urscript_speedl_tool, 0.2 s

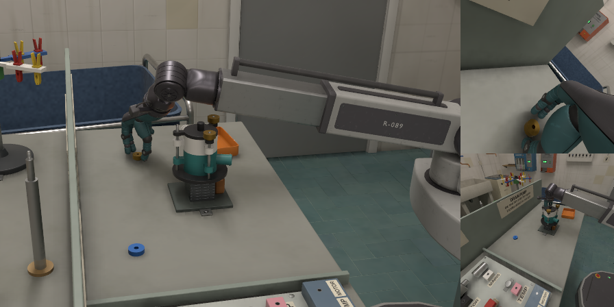R -197 646 1382, 0 100 -1, -68 0 74, 40, tips 15 19 122, 23 73 123, 7 75 123, -8 31 78, -17 32 69. Base. Camera 667, 2 42 91, 100 -4 0

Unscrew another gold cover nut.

speedl(in_tool([-0.010, -0.044, -0.117, 0.00, 0.00, -0.10]), a=5)
rq_move(169)
set_thumb([0.000, 0.026, 0.000])
set_index([0.000, 0.000, 0.000])
set_middle([-0.001, -0.010, 0.000])
set_ring([0.000, 0.000, 0.000])
set_little([0.000, 0.000, 0.000])
set_base([0.000, 0.000, 0.00])
